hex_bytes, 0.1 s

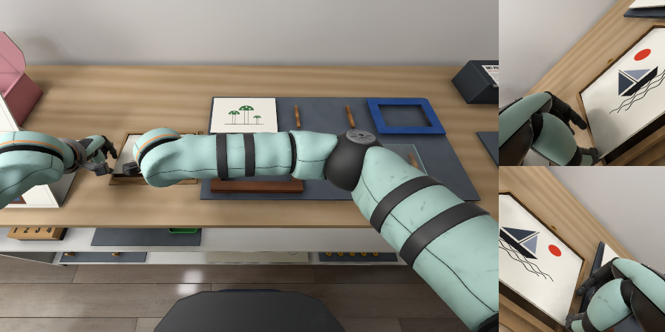R -136 468 289, -3 100 2, 11 -2 99, 17, tips 11 19 105, 13 60 105, 5 36 62. L -329 468 285, 2 100 2, 14 1 -99, 17, tips 11 -19 104, 13 -60 105, 6 -36 62. Base. Head 0 46. Camera 1256, 0 86 51, 100 0 0

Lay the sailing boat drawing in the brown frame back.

7E48097FE800800800C0B80F8018028008008008008008007E97F3807800800800BED800800800800800800800800800800800800800800
